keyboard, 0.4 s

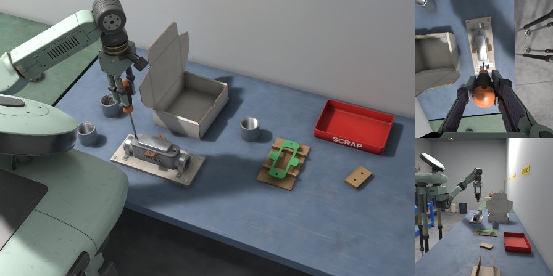R -260 1009 1129, 1 100 0, -54 1 -84, 31. Base. Camera 1249, -3 72 69, 100 5 0

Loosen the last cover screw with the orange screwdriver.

> d2 s4 q51 x31
